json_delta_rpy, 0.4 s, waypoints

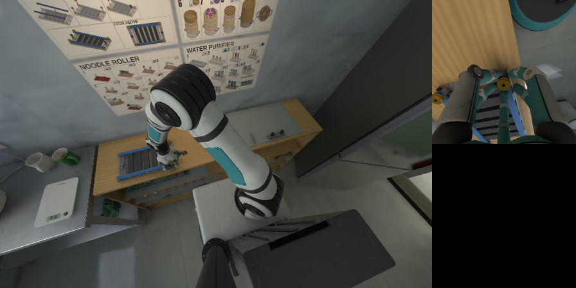R 407 315 845, 0 0 -100, -34 94 0, 36, tips 0 -26 147, 25 -8 147, 15 21 146, -15 21 147, -25 -8 146. Base. Camera 6 169 1631, 49 -15 -86, -30 -96 0

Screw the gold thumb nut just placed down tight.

{"arm": {"position": {"x": -0.3, "y": 0.0, "z": 0.3}, "rotation": {"roll": 0.0, "pitch": 0.1, "yaw": 48.1}, "index": {"index_x": -0.1, "index_y": 0.1, "index_z": 0.0}, "middle": {"middle_x": 0.4, "middle_y": 0.6, "middle_z": 0.0}, "ring": {"ring_x": 0.0, "ring_y": 0.1, "ring_z": 0.0}, "little": {"little_x": 0.3, "little_y": 0.2, "little_z": -0.1}}, "base": {"forward": -0.3, "left": -0.1, "turn_left": 0.0}}
